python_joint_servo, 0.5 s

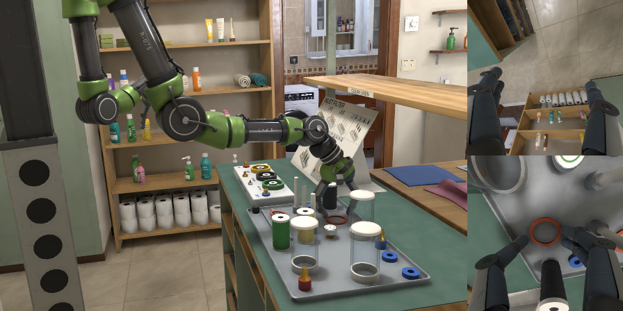R joints 7 13 71 -20 -48 -148, 597 -309 894, 0 0 -100, -87 50 0, 50, tips 0 -34 145, 12 33 147, -12 33 146. L joints 32 -6 119 -41 -113 -83, 344 461 1051, 17 10 -98, -78 62 -7, 126, tips 0 75 145, 12 -74 147, -12 -74 147. Torso joints 806. Base. Camera -96 -1131 1345, 42 87 -26, 90 -44 -5
right.servo_j([0.118, 0.221, 1.245, -0.345, -0.835, -2.591])
right.gripper.move(0.050)
right.move_thumb(0.000, -0.034, 0.145)
right.move_index(0.012, 0.033, 0.147)
right.move_middle(-0.012, 0.033, 0.146)
left.servo_j([0.555, -0.096, 2.085, -0.709, -1.967, -1.442])
left.gripper.move(0.126)
left.move_thumb(0.000, 0.075, 0.145)
left.move_index(0.012, -0.074, 0.147)
left.move_middle(-0.012, -0.074, 0.147)
torso.move(0.806)
base.move(0.000, 0.000, 0.000)

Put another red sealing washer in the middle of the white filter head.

right.servo_j([0.117, 0.226, 1.222, -0.351, -0.818, -2.582])
